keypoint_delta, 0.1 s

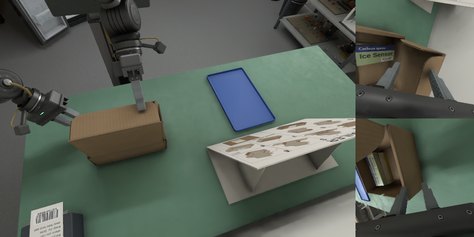R -298 550 292, 55 83 0, -81 54 -23, 31. L -81 421 284, 20 69 -70, 18 -73 -66, 64. Base. Camera 629, 4 87 49, 100 -4 0

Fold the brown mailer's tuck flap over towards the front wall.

R502508501491507498497500500 L507465477502513493484535559 B500500500
